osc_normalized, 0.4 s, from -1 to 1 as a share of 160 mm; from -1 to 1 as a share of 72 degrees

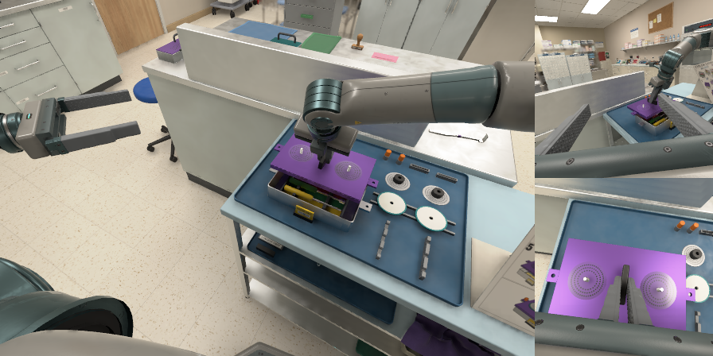R 644 37 122, 45 -8 -89, -18 -98 -1, 12. L 448 437 306, 72 -69 -7, -69 -72 4, 128. Base. Camera 128 28 600, 62 21 -76, 32 -95 0

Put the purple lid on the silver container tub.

[-0.173, 0.001, -0.075, 0.000, 0.000, 0.000, 1.00, 0.000, 0.000, 0.000, 0.000, 0.000, 0.000, -1.00, 0.000, 0.000, 0.000]
